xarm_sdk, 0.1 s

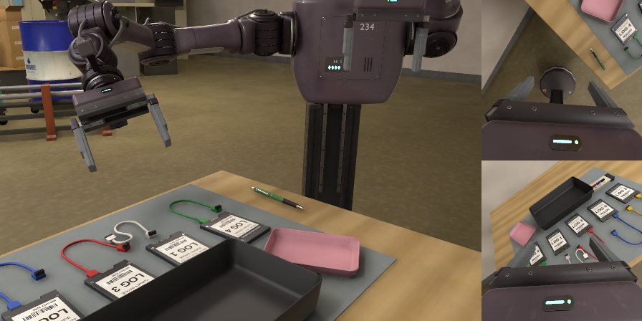R 678 -440 1001, 66 44 -61, 38 -89 -23, 110. L 515 -20 1117, 0 0 -100, -1 -100 0, 110. Camera 1346 -236 1222, -94 -4 -33, -4 100 0
right.set_servo_cartesian([677.7, -439.9, 1001.4, -159.2, -49.3, 7.1])
right.set_gripper_position(850)
left.set_servo_cartesian([514.6, -20.0, 1116.8, 179.9, -0.2, -0.7])
left.set_gripper_position(850)

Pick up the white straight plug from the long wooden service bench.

right.set_servo_cartesian([682.7, -446.2, 989.5, -163.6, -48.9, 13.5])
right.set_gripper_position(541)
left.set_servo_cartesian([516.7, -20.1, 1114.4, 178.6, -2.3, -3.7])
left.set_gripper_position(541)
